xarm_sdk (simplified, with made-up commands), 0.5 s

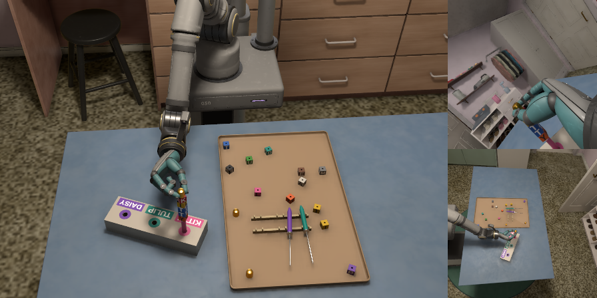R 652 -120 1013, 85 52 -3, 52 -85 -1, 1, tips 12 30 104, 13 50 106, 5 38 52. Base. Camera 1356 -87 1852, -70 6 -71, 8 100 0
arm.set_servo_cartesian([651.9, -119.8, 1012.6, -171.1, -88.0, 22.5])
arm.set_gripper_position(15)
arm.move_thumb(12.3, 29.9, 103.7)
arm.move_index(13.2, 50.0, 105.6)
arm.move_middle(5.2, 37.8, 52.4)
base.move(0.0, 0.0, 0.0)

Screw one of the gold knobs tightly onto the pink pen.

arm.set_servo_cartesian([651.4, -119.2, 1013.6, -173.6, -88.0, 16.9])
arm.set_gripper_position(0)
arm.move_thumb(16.6, 60.2, 87.5)
arm.move_index(19.9, 16.8, 85.7)
arm.move_middle(5.2, 37.8, 52.3)
